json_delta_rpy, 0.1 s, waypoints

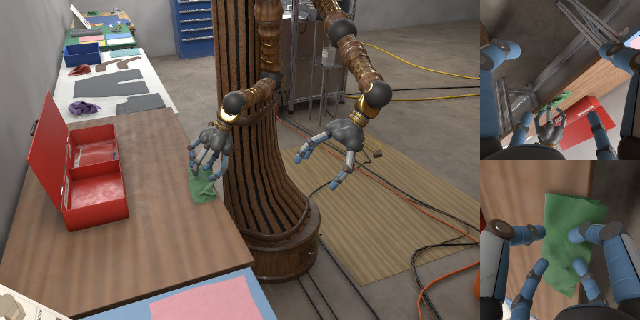R -31 -571 889, -35 -34 -87, 94 -6 -35, 69, tips 0 -44 179, 34 -3 175, 1 45 179, -43 0 179. L 406 -546 991, -44 -40 -81, 70 -72 -2, 160, tips 0 89 179, 90 0 179, 0 -90 179, -90 0 179. Base. Camera 643 -1505 1599, -41 76 -51, 89 46 -3

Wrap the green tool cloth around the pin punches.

{"right": {"position": {"x": 11.0, "y": 11.4, "z": -10.0}, "rotation": {"roll": -4.3, "pitch": 3.6, "yaw": -0.1}, "grip": 0.35, "thumb": {"thumb_x": 0.0, "thumb_y": -0.2, "thumb_z": 0.1}, "index": {"index_x": 33.9, "index_y": 15.6, "index_z": 6.9}, "middle": {"middle_x": -0.2, "middle_y": -1.1, "middle_z": -0.1}, "ring": {"ring_x": -0.4, "ring_y": 0.0, "ring_z": 0.1}}, "left": {"position": {"x": 0.2, "y": -1.1, "z": -0.3}, "rotation": {"roll": 0.5, "pitch": -0.1, "yaw": -0.2}, "grip": 0.81, "thumb": {"thumb_x": 0.0, "thumb_y": 0.7, "thumb_z": 0.5}, "index": {"index_x": 0.6, "index_y": 0.0, "index_z": -0.6}, "middle": {"middle_x": 0.0, "middle_y": 0.5, "middle_z": -0.3}, "ring": {"ring_x": -0.1, "ring_y": 0.0, "ring_z": -0.6}}, "base": {"forward": -0.3, "left": 0.5, "turn_left": 0.0}}
